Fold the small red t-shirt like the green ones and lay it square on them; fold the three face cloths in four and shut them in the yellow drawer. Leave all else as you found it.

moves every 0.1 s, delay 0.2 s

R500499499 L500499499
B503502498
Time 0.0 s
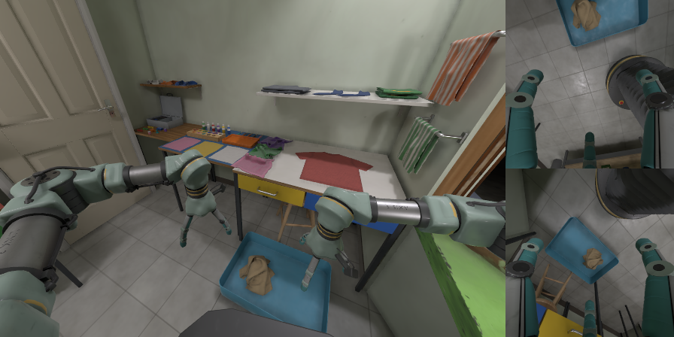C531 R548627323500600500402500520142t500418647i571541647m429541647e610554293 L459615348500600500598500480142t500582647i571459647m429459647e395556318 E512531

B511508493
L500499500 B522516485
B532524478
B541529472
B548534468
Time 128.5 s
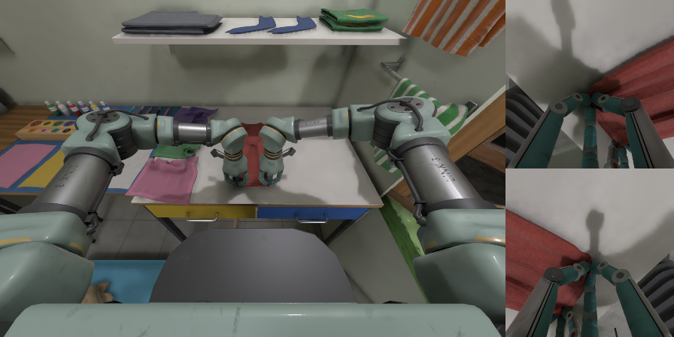C550 R516636350500600500501500400002t500491647i506505648m491506648e576551325 L484636349500600500499500600004t500512645i505497646m488494645e421558323 E500550

hold
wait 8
R500498499 L500498499
R500495498 L500495498
R500490497 L500490497
R501486496 L500486496
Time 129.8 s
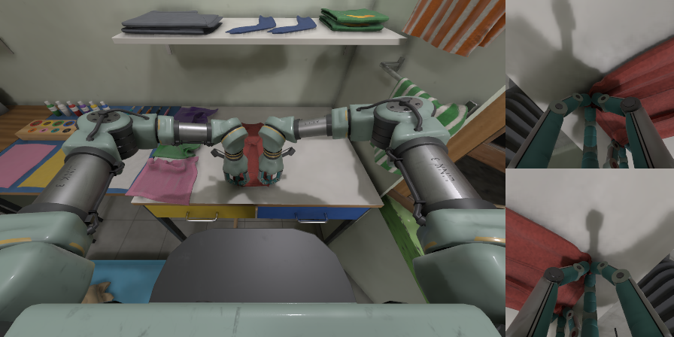C550 R515636350500600500501500400002t500491647i506505648m491506648e576551325 L484636349500600500499500600004t500512645i505497646m488494645e421558323 E500550

R501483496 L500483495
R501483495 L500483495
R500485496 L500484496
R500487496 L500487497
R500490497 L500490498
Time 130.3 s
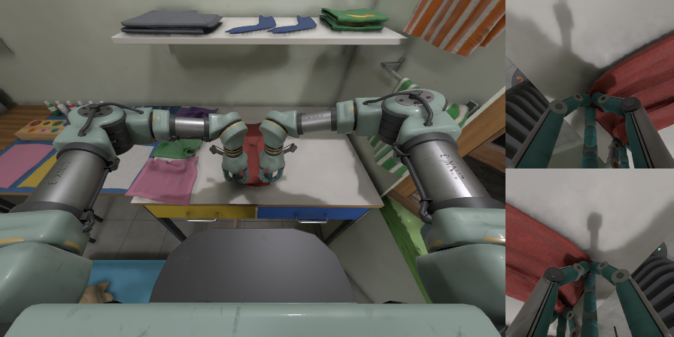C550 R516630349500600500501500400002t500491647i506505648m491505648e577548324 L484630347500600500499500600004t500512645i505497646m488495645e420555323 E500550

R500492498 L500493498
L500495498
hold
hold
hold
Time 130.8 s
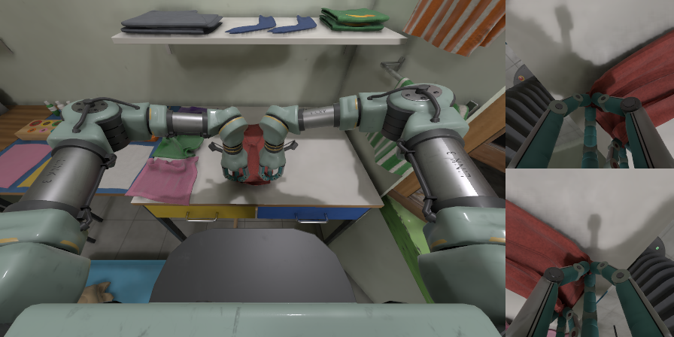C550 R516626348500600500501500400002t500491647i506504648m491505648e578545324 L484626346500600500499500600004t500512645i505497646m488495645e420552323 E500550

R500496493 L500496493
R501492486 L499492487
R501487477 L499487478
R501484472 L499484472
R501482468 L499482469
R502481468 L499482469
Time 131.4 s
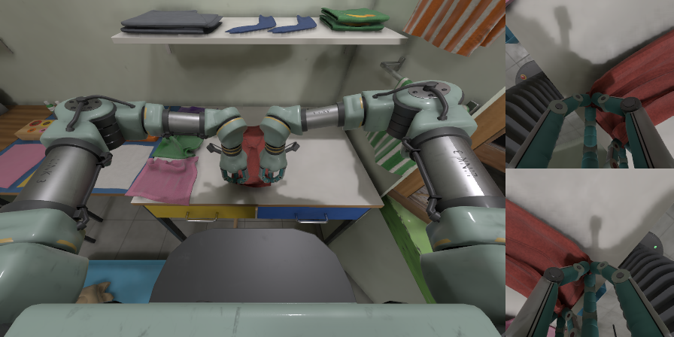C550 R516624343500600500501500400002t500491647i506505648m491505648e579543323 L484624341500600500499500600004t500512645i505497646m488495645e418551322 E500550

R502482468 L498482469
R502482469e506485496 L499482469
R501481468e503487497 L499481469
R501481468e502488497 L499480469
R501481468e503490497 L499481468
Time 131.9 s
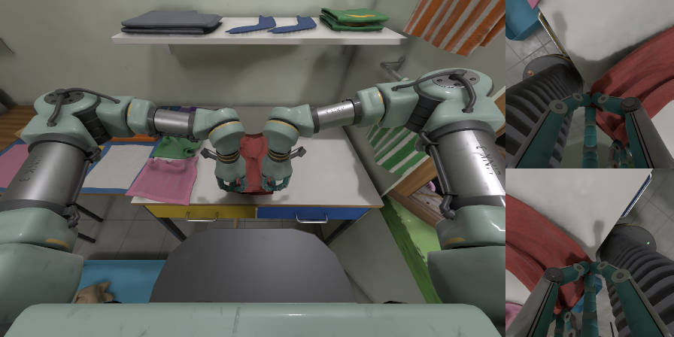C550 R516616329500600501501501400002t500491647i506504648m491505648e583538321 L483616328500600501499499600004t500512645i505497646m488495645e415546321 E500550

R501482469 L499481469
R501482472 L500483472
R501485476 L500485476
R501489482 L500489481
R500492487 L500492487
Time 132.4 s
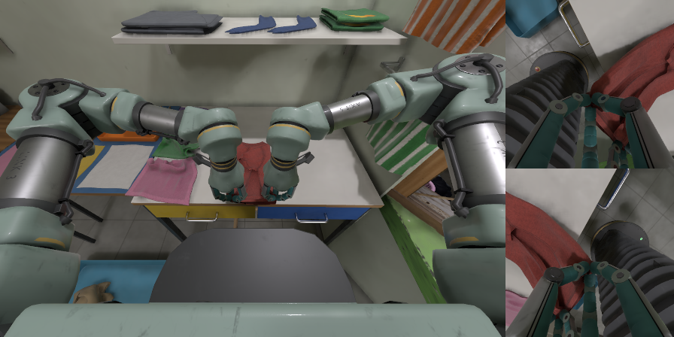C550 R517608316500600500501500400002t500491647i506505648m491505648e585532320 L483608314500600501499499600004t500512645i505497646m488495645e414542321 E500550

R500495493 L500495493
R500497496
hold
hold
hold
R500495506 L500495506
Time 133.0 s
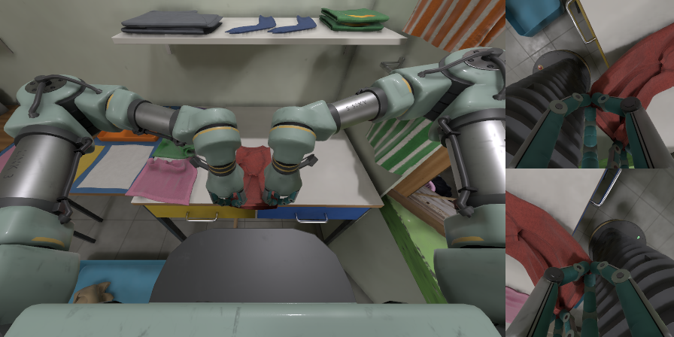C550 R517605311500600500501500400002t500491647i506504648m491505648e585530320 L483605310500600500499500600004t500512645i505497646m488495645e415540321 E500550

R500491514 L500490514
R500485524 L500485524
R500482530 L500482531
R499481535 L500482536
R499483537 L500482538
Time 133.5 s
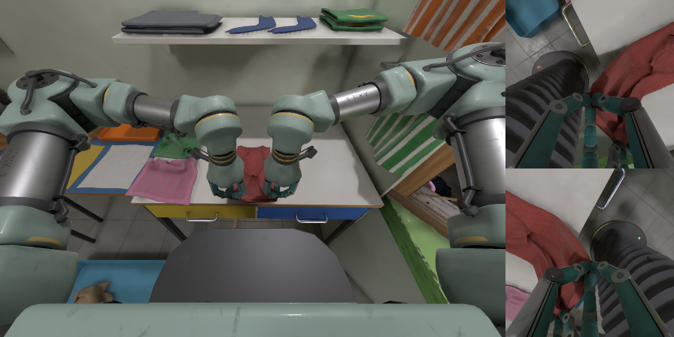C550 R517602317500600500501500400002t500491647i506505648m491505648e585528319 L483602316500600500499500600004t500512645i505497646m488495645e414538320 E500550

R499485538 L499485538
R500487538 L499487538
R500491539 L500491539
R500494539 L500493540
R500497540 L500497540
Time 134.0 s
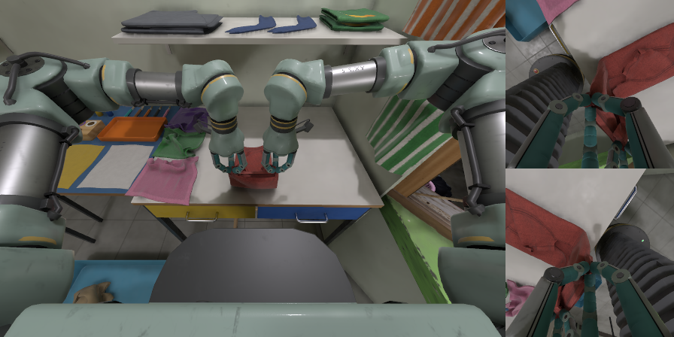C550 R517595335500600500501500400002t500491647i506504648m491505648e584524318 L483595334500600500499500600004t500512645i505497646m488495645e414533319 E500550

R500500540 L500500540
R500504540 L500504540
R500506540 L500506540
R500508539 L499508539
R500510538 L499510538
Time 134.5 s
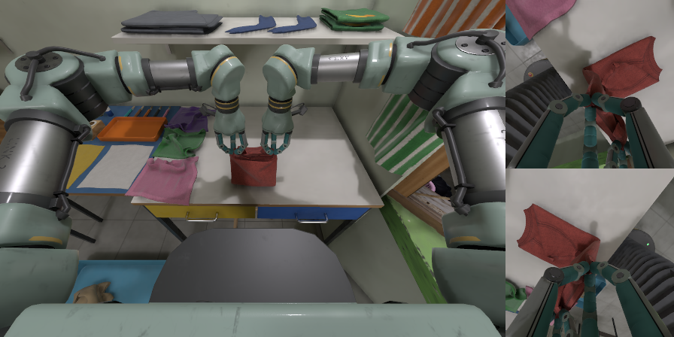C550 R517595354500600500501500400002t500491647i506504648m491505648e578525320 L483595353500600500499500600004t500512645i505497646m488495645e420532321 E500550

R500513537 L499513537
R500516536 L500516536
R500519534 L500520534
R500523532 L500523532
R500526529503500500500 L500526529503500500500
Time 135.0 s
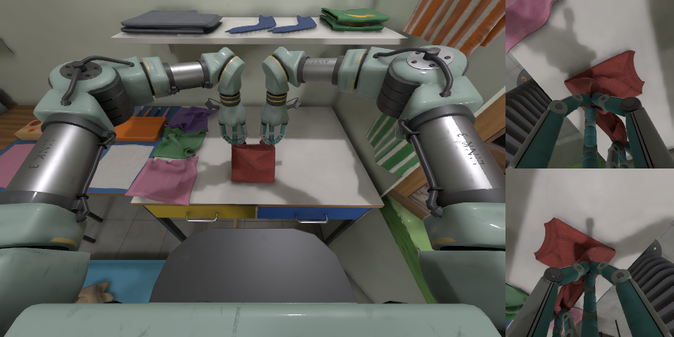C550 R516602372500600499501499400002t500491647i506504648m491505648e569531324 L483602371500600500499500600004t500512645i505497646m488495645e429536324 E500550

R500529526505500500500 L500528526505500500500
R500531522506500500500 L500531522506500500500
R500532519506500500500 L500532519506500500500
R500531515506500500500 L500531515505500500500
R500528512505500500500 L499527511505500500500
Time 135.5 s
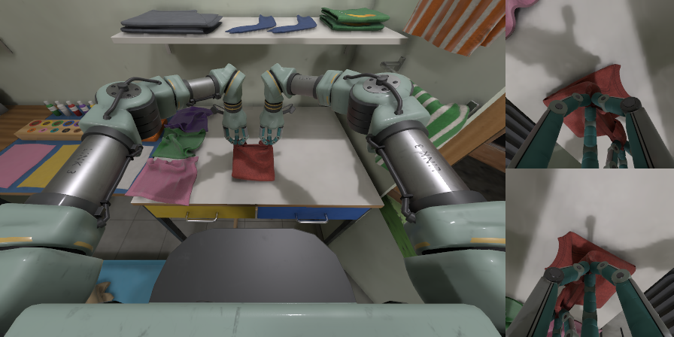C550 R516615385500600504501504400002t500491647i506504648m491505648e559542326 L483615384500600504499496600004t500512645i505497646m488495645e438545326 E500550

R500521508504500500500 L500521507504500500500
R500514504 L500514504
R500506501502500500500 L500507501502500500500
hold
hold
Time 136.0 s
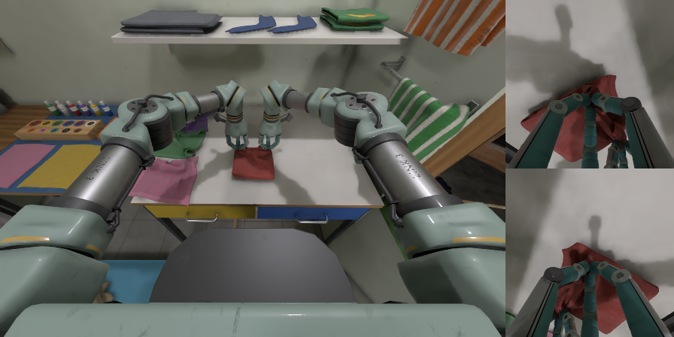C550 R516626390500600510501510400002t500491647i506504648m491505648e556551327 L483626389500600510499490600004t500512645i505497646m488495645e442554326 E500550

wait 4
R501498497
hold
hold
hold
L499498498
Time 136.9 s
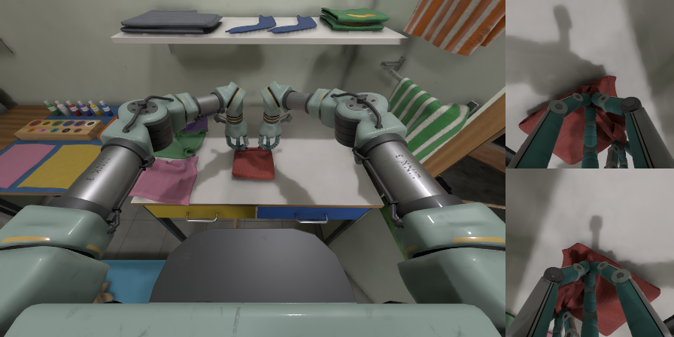C550 R516626390500599511501511401002t500491647i506505648m491505648e556551327 L483626389500599511499489599004t500512645i505497646m488495645e442554326 E500550

hold
R500499498
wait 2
L500499498
R500502499 L500502498
R500505499 L500506497
R501508499 L500508497
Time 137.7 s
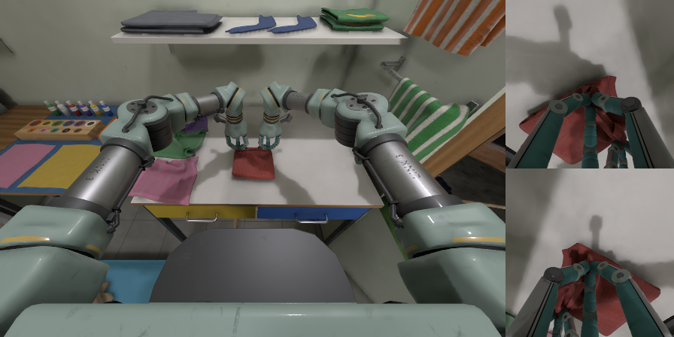C550 R516626390500599511501511401002t500491647i506505648m491505648e556551327 L482626389500599511499489599004t500512645i505497646m488495645e442554326 E500550

R501508499 L499508497
R501506498 L499505498
R500502498
hold
hold
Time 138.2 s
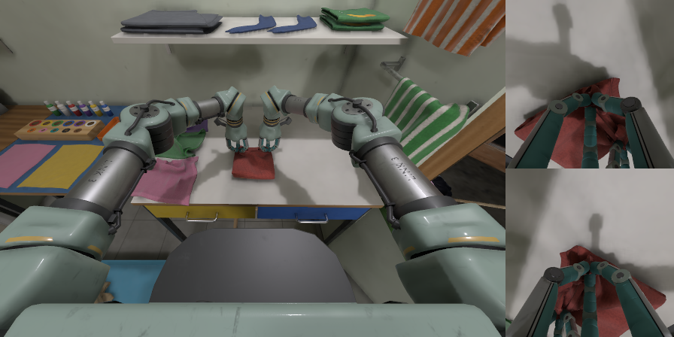C550 R516630390500599511501511401002t500491647i506505648m491505648e555554327 L482630389500599511499489599004t500512645i505497646m488495645e442556326 E500550

hold
R500499495t500523486 L500499495i475514479
R500500493t500516490i480487483m521488484 L500499492t500488493i483510486m517508489
R501499493t500499497i499498494m503498494 Lt500502499i501500496m503500497
Rt500485499i514507498m489506498 Lt500512501i515491500m491494501
Rt500483500i517509499m486508499 Lt500514502i518490501m489492502
Rt500483501i518510501m484509501 Lt500514502i519489502m487492502
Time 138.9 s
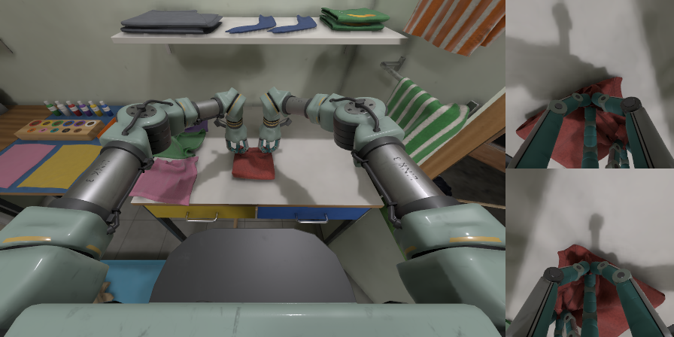C550 R516630389500599511501511401002t500491646i506505647m491505647e557553327 L482630387500599511499489599005t500512645i505497646m488495645e440556326 E500550

Rt500493501i509505502m492505502 L500499498t500506501i509495501m493495501
Rt500499501i503501501 Lt500501500m498498500
Ri499500500 Li499500500m501500500
Rt500501500m501500500 Lt500495498i494504498m507504498
Ri499500500 Lt500490496i488507495m512507495
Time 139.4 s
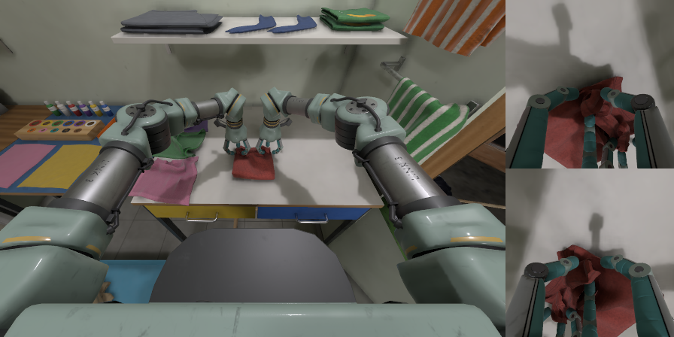C550 R516630389500599511501511401038t500473647i524514647m477513647e557553327 L482630387500599511499489599038t500527647i523487646m477487646e440556326 E500550

Lt500489496i486508494m514508494
Lt500493498i491505497m508505497
Lt500499500i498501500m501501500
Lt500501502i503498503m497499503
Lt500502502i504498503m496498503
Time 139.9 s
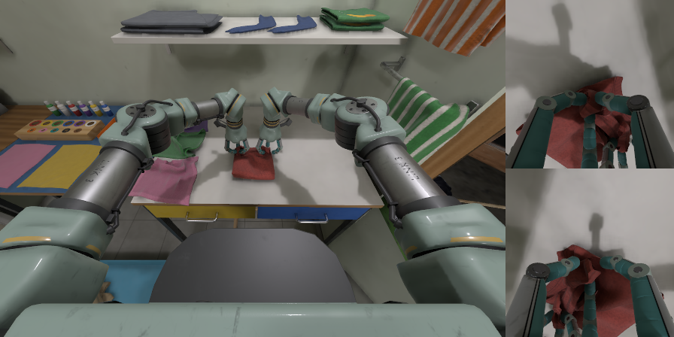C550 R516630389500599511501511401036t500474647i523513647m477513647e557553327 L482630387500599511499489599012t500516643i511494641m489494641e440556326 E500550

Lt500502502i504498503
hold
Li502499501m498499501
hold
Lm498499501
Li501499501
Lt500501501i502499501
R500499500501500500500 L500499501501500500500m499499501
R500500503502500500500 L500500504502500500500
R500501507504500500500 L500500508504500500500
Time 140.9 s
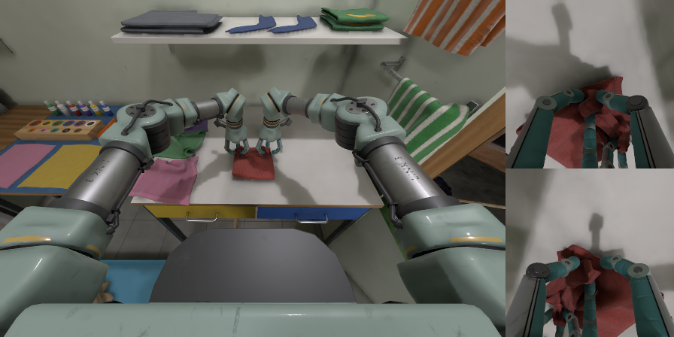C550 R516630389500599511501511401036t500474647i522513647m477513647e557553327 L482630387500599511499489599022t500520646i517490646m484491646e440556326 E500550

R499501510506500500500 L500501511506500500500
R499501512507500500500 L500501513507500500500
R499501512507500500500 L500501513507500500500
R500500513507500500500 L500501514507500500500
R500500513507500500500 L500500514507500500500
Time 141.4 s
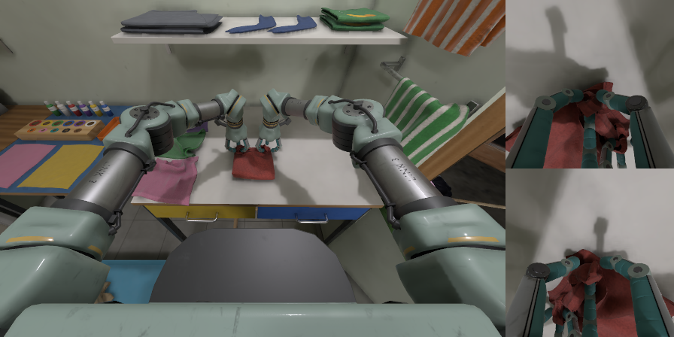C550 R516631394500598518501518402036t500474647i522513647m478513647e556554327 L482631393500598518499482598024t500520647i517490646m483490646e441558326 E500550

R500500513507500500500 L500500514507500500500
R500500513507500500500 L500499514507500500500
R500499513507500500500 L500500514507500500500
R500499513507500500500 L500499514507500500500
R501499512506500500500 L500500513506500500500t500501500i501499500m498499500
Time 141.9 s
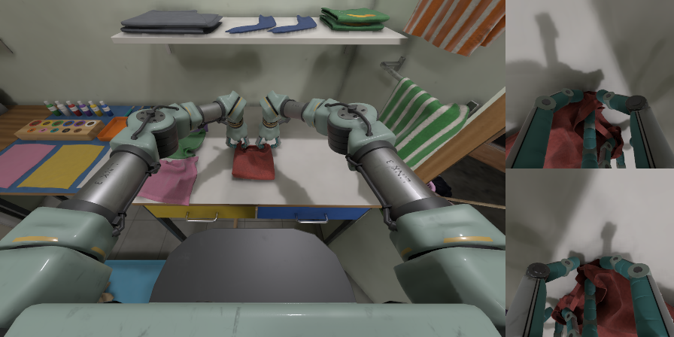C550 R516632401500596528501528404036t500474647i522513647m478513647e554556327 L482632400500596528499472596024t500520647i517490646m483490646e444559326 E500550

R501500511506500500500 L499499511506500500500t500505500i505497500m494497500
R500499508 L499499508505500500500
R499499505503500500500 L500498505t500504500
R499498501502500500500 L500498502502500500500
hold
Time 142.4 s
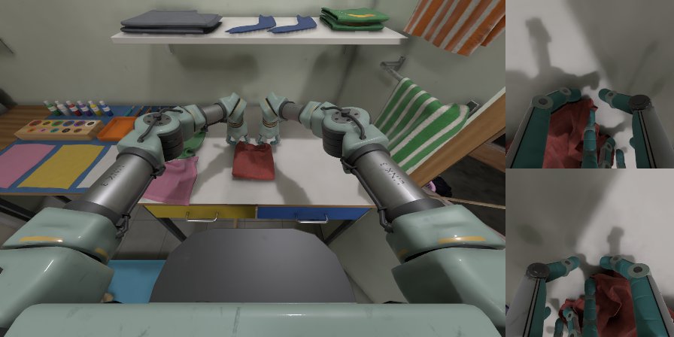C550 R516632407500593536501536407036t500474647i522513647m478513647e551559326 L482632407500593537499463593033t500525647i521488646m479488646e446561325 E500550

hold
R501498498
hold
hold
R502490495 L499490496
R504481492 L498481493
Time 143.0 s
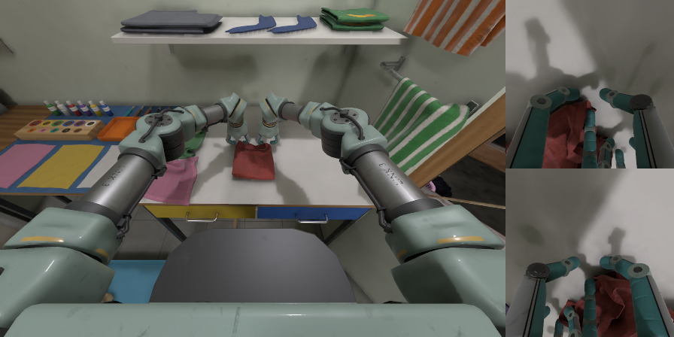C550 R516632408500593537501537407036t500474647i522513647m478513647e551559326 L482632407500593538499462593035t500525647i522487646m478487646e447562325 E500550

R508473485499500500500 L496473486499500500500
R510472476497500500500 L494472478496500500500
R514475468494500500500 L492475471494500500500
R515479464491500500500 L491479467492500500500
R516483461490500500500 L489483464491500500500
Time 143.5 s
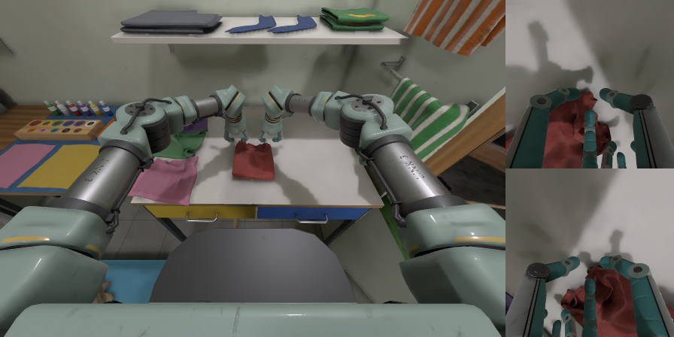C550 R519624402500593536501536407036t500474647i522513647m478513647e559552327 L481624402500594535499465594035t500525647i522487646m478487646e440556326 E500550

R516484460490500500500 L489485464490500500500
R515486463491500500500 L490487466491500500500
R513488468492500500500 L492488471492500500500
R509491476494500500500 L494490478494500500500
R506494483496500500500 L495493484496500500500
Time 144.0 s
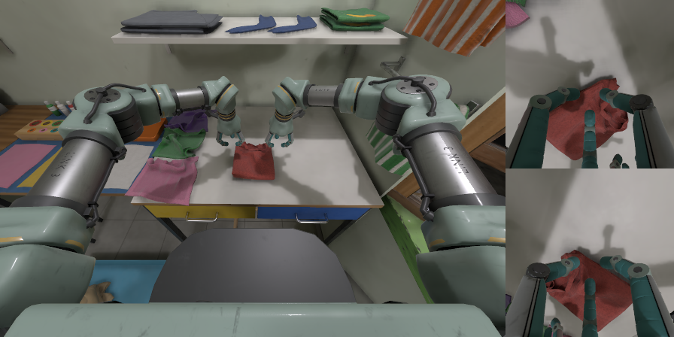C550 R526617385500597522501522403036t500474647i522513647m478513647e574542324 L477617387500597523499477597035t500525647i522487646m478487646e428547325 E500550

R503496490 L497496491497500500500
hold
hold
hold
hold
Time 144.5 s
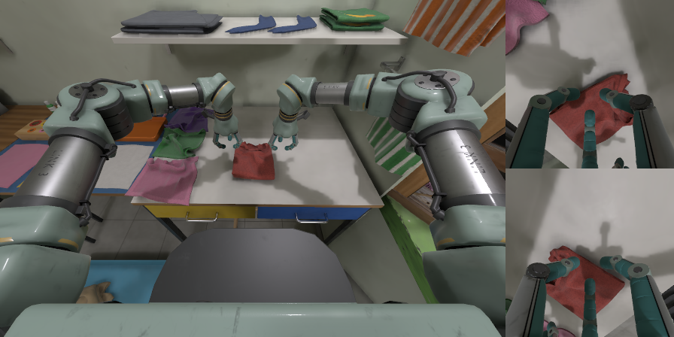C550 R528615379500598518501518402036t500474647i522513647m478513647e579539323 L475615382500599517499483599035t500525647i522487646m478487646e424545324 E500550

hold
R500499499
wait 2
R503499497499500500500 L507502498501500500500t500503500i503498500m498498500
R508498494498500500500 L515505497
R514497491497500500500 L526509496
R519496489497500500500 L532511496502500500500
R520496488496500500500 L536512495m499500500
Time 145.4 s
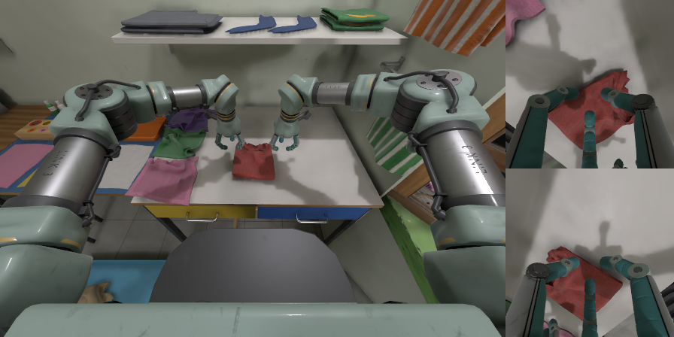C550 R530615378500599516501516401036t500474647i522513647m478513647e580539322 L478616381500598518499482598040t500528647i524486646m476486646e426545324 E500550

R521497487496500500500 L536513495502500500500
R520496486495500500500 L533514496502500500500
R520496485495500500500 L530517497502500500500
R518495485494500500500 L522520500503500500500
R516495485493500500500 L514521501503500500500
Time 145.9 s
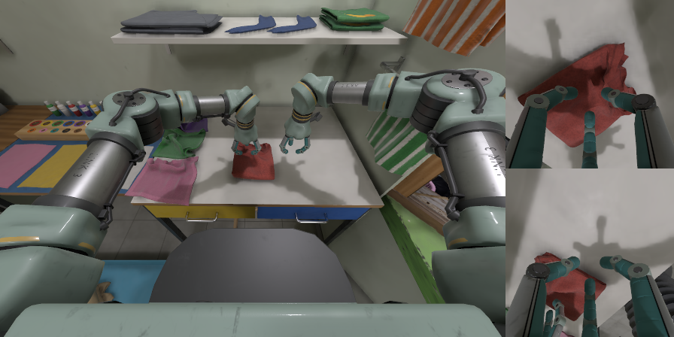C550 R539614373500600510501510400036t500474647i522513647m478513647e587537320 L494623380500598520499480598042t500528647i525485646m475486646e438550326 E500550

R513496487493500500500 L506518501503500500500
R509496490495500499500 L503513501
hold
L500502500
hold
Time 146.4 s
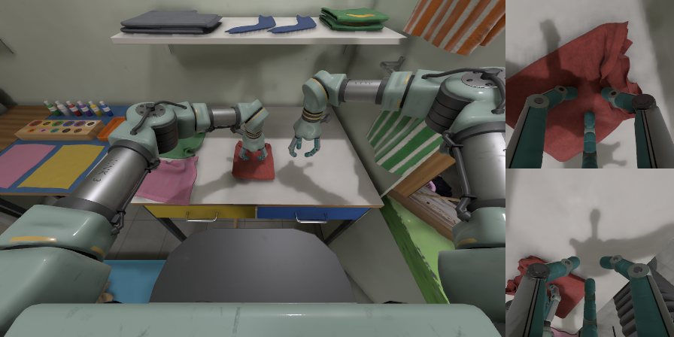C550 R545613368500600501501501400036t500474647i522513647m478513647e592536317 L500631381499597524499476597042t500528647i525485646m475486646e444556326 E500550

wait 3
L499499502501500500500
L499499506502500500500
L499500511503500500500
L499501515503500500500
L499501516504500500500
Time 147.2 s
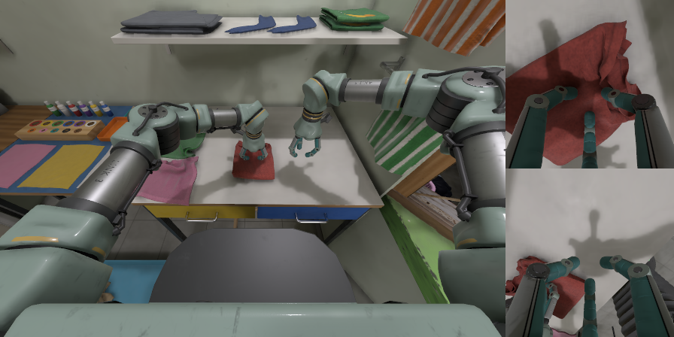C550 R545613368500600500501500400036t500474647i522513647m478513647e592536317 L500632383499597525499475597042t500528647i525485646m475486646e446557326 E500550

L499500517504500500500
L498499517504500500500
L499499517504500499500
L499499517504500499500
L499500517504500500500
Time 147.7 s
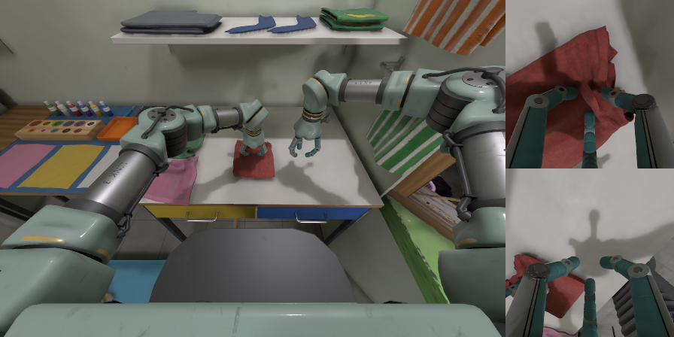C550 R545613368500600500501500400036t500474647i522513647m478513647e592536317 L499633391499596530499470595042t500528647i525485646m475486646e450559326 E500550

L499500517504500500500
L500500516504500500500
L499499517504500500500
L499499516504500500500
L498499515504500500500i500501500
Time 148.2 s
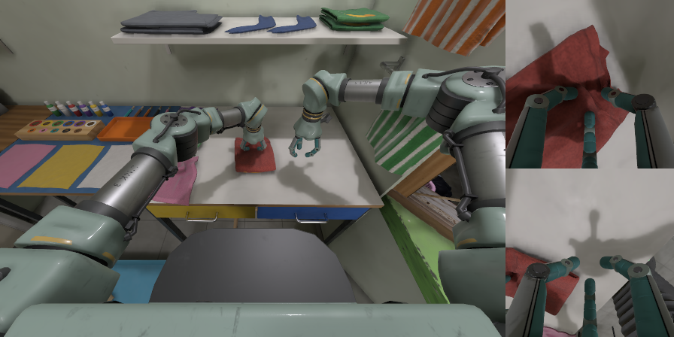C550 R545613368500600500501500400036t500474647i522513647m478513647e592536317 L499633399500594535499465594041t500528647i525485646m475486646e456561325 E500550

L498499512504500500500m500500501
L499499508
L499499505502500500500i500500501
L499499501
hold
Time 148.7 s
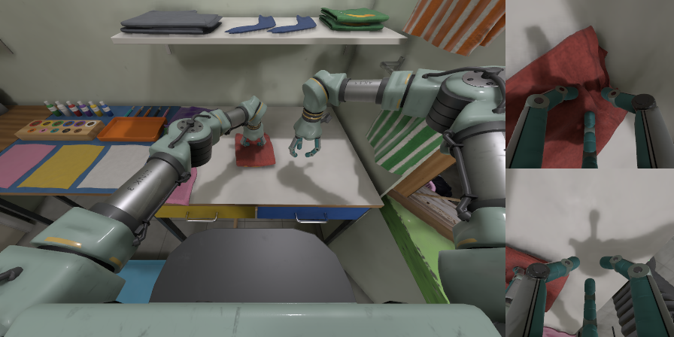C550 R545613368500600500501500400036t500474647i522513647m478513647e592536317 L499633407499592540499460592041t500528647i525486646m475486647e464564323 E500550

hold
Lm499500500
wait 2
L497489495
L494479493m499500500
L487470486499500500500i500500499
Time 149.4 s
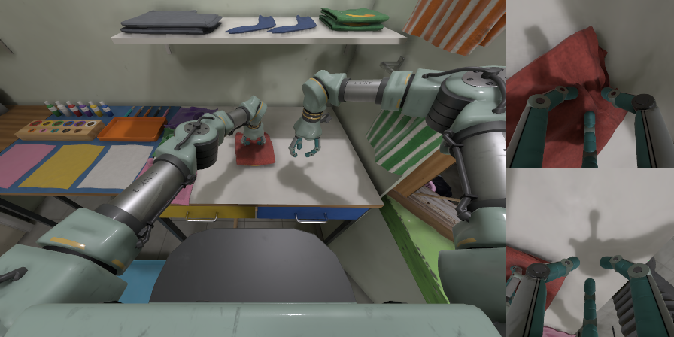C550 R545613368500600500501500400036t500474647i522513647m478513647e592536317 L499633408499592540499460592041t500528647i525486647m475486647e467565323 E500550

R499498498 L479470477497500499500
L471473469495500500500
L467479464493500500500m501500500
L466482462493500500500
L465484461492500499500
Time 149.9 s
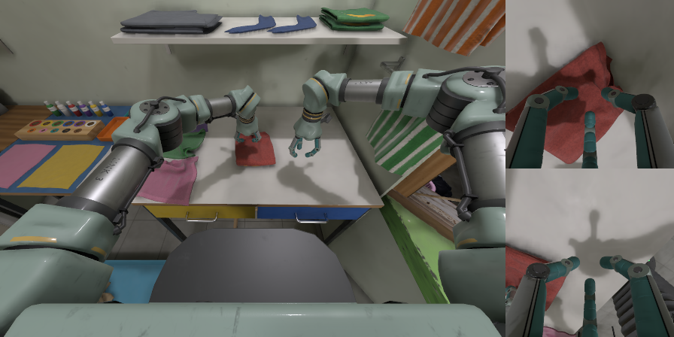C550 R545613367500600500501500400036t500474647i522513647m478513647e592535317 L492622400499593537499463593041t500528647i525486646m475486647e447554326 E500550

L464485461492500500500
L465485462492500500500
L469486465493500500500
L473488470494500500500
L480491478495500500500
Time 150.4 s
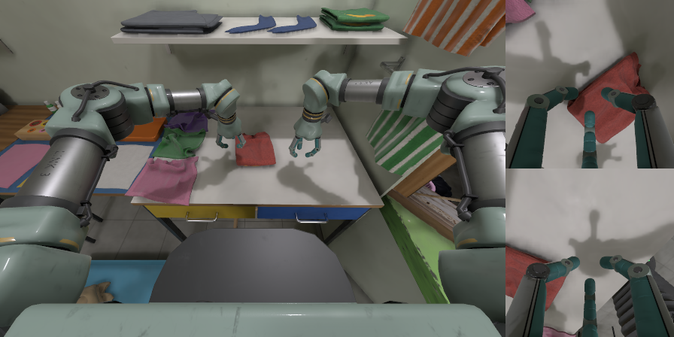C550 R545613367500600500501500400036t500474647i522513647m478513647e592536317 L478616384500596528499472596041t500528647i525486646m475486647e424545324 E500550

L486493484
L492496491498500500500
hold
L499499498
hold
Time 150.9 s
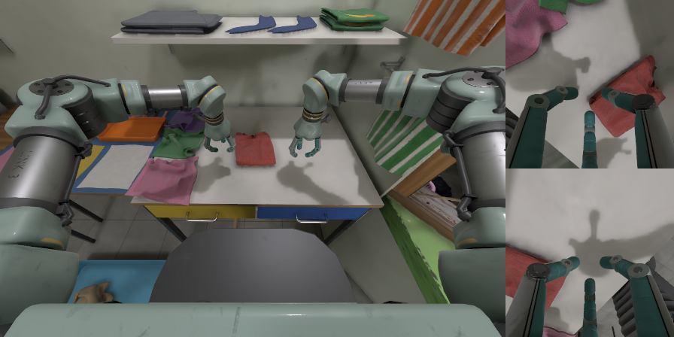C550 R546613367500600500501500400036t500474647i522513647m478513647e592536317 L469613374500598521499479598041t500528647i525486646m475486647e413541320 E500550

hold
hold
hold
L500498500
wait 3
R492500503501500500500t500496500i504502500m496502500 L497498495500501500500
